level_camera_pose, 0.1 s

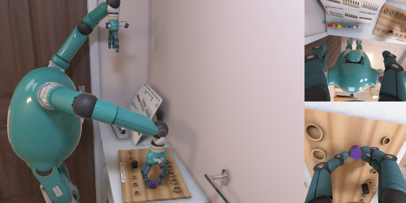R 25 679 984, -6 100 -1, -94 -6 -33, 30, tips 0 -24 145, 12 23 146, -12 23 146. L -202 195 1501, 0 100 0, 33 0 -94, 126, tips 0 75 145, 12 -74 147, -12 -74 147. Base. Camera 723, 1 32 95, 100 -3 0
R506670496494600499406494467030t500500500i500500500m500500500 L449549625500600500533500406126t500500500i500500500m500500500 B500500500

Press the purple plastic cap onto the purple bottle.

R506671496494600499406494466023t500505499i500496499m500495499
